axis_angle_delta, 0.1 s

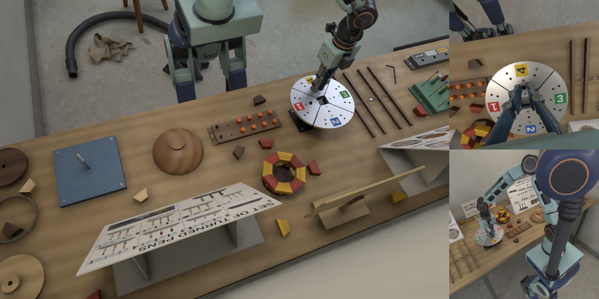R 403 246 945, 0 0 -100, -11 99 0, 17. Base. Camera 855 -318 1662, -40 22 -89, 34 94 8

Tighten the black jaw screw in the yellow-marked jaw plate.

position: 0.0 0.0 -0.1; rotation: 0.00 0.00 1.00 6.5; gripper: 0.0
base: 0.0 0.0 0.0
